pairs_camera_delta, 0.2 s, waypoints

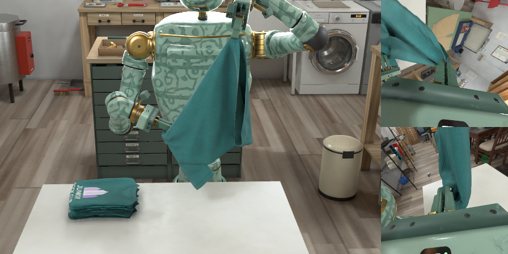R -55 7 1856, 92 39 1, -15 39 -91, 4. L 135 -275 1667, -24 86 -45, 2 -46 -89, 3. Base. Camera 1803, 1 -92 -38

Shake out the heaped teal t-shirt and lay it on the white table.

R: rotation rx=+0.0 ry=+0.1 rz=+0.1 grip=-1 | L: position x=+0 y=+0 z=+0 grip=+2 | base forward=+0 left=+0 turn_left=+0.0
